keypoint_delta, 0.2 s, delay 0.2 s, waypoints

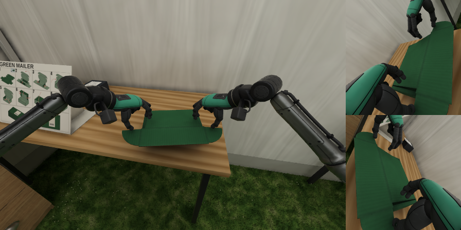R 122 305 385, -6 98 21, -77 -18 61, 56, tips 15 14 124, 23 84 125, 6 85 125, -9 40 64, -21 39 58. L -123 299 373, 7 97 23, -70 21 -68, 59, tips 15 -12 125, 23 -87 126, 6 -85 125, -10 -40 65, -21 -39 58. Base. Head 0 21. Camera 1203, 0 59 81, 100 0 0

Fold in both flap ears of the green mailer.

R509496497461506505473475531t499490500i501500500m500500500r500500501l500500502 L492496496541504511519476531t500503499i500502500m500500500r500501501l500501501 E501501
